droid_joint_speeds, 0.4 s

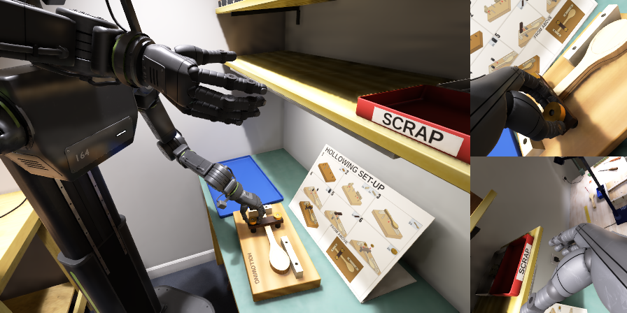R joints 143 40 -120 134 -133 69 22, 515 -81 645, 74 65 -16, 59 -75 -30, 81, tips 13 -10 103, 18 89 104, 3 90 105, -11 90 102, -24 88 86. L joints -7 24 -25 110 -13 -69 56, 415 207 102, 1 0 -100, -93 -36 -1, 25, tips 13 -20 105, 20 -57 106, 5 -58 105, -8 -33 55, -18 -33 50. Torso joints 920. Base. Camera 619 -371 703, -34 80 -49, 93 35 -8

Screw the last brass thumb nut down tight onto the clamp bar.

[0.00, 0.00, 0.00, -0.01, 0.00, -0.01, 0.00, 0.00, 0.000, 0.000, 0.000, 0.000, 0.000, 0.000, 0.000, 0.000, 0.000, 0.000, 0.000, 0.000, 0.000, 0.000, 0.000, 0.51, 0.89, -0.63, -0.19, 1.56, 1.05, -1.52, 0.92, 0.001, -0.031, -0.010, -0.002, 0.010, -0.002, 0.002, 0.012, -0.005, 0.000, 0.000, -0.008, 0.002, 0.000, -0.006, 0.000, 0.000, 0.000, 0.000]
